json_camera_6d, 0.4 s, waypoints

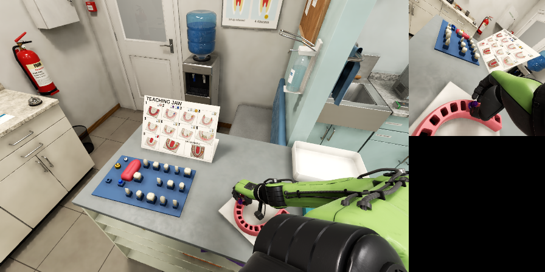R 153 265 777, 1 68 74, -66 -55 51, 18, tips 14 30 124, 23 63 125, 6 64 125, -10 40 66. Base. Head -42 42. Camera 781, 0 -74 -67
{"arm": {"position": [0.153, 0.265, 0.777], "rotation": [-0.750, 0.495, -0.439, -0.661, -0.547, 0.514], "gripper": 0.018, "thumb": [0.014, 0.030, 0.124], "index": [0.023, 0.063, 0.125], "middle": [0.006, 0.064, 0.125], "ring": [-0.010, 0.040, 0.066]}, "base": [0.000, 0.000, 0.000], "head": [-0.732, 0.732]}

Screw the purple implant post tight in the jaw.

{"arm": {"position": [0.152, 0.265, 0.778], "rotation": [-0.752, 0.493, -0.438, -0.659, -0.547, 0.516], "gripper": 0.010, "thumb": [0.015, 0.036, 0.124], "index": [0.023, 0.058, 0.125], "middle": [0.006, 0.059, 0.125], "ring": [-0.010, 0.040, 0.065]}, "base": [0.000, 0.000, 0.000], "head": [-0.732, 0.732]}
